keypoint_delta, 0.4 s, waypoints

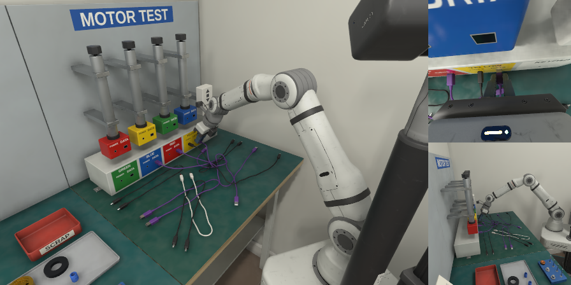R -70 564 1027, -40 86 32, 63 0 77, 14. Base. Camera 616, 0 49 87, 100 0 0

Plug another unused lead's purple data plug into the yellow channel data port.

R491500507507498512490498491 B500500500
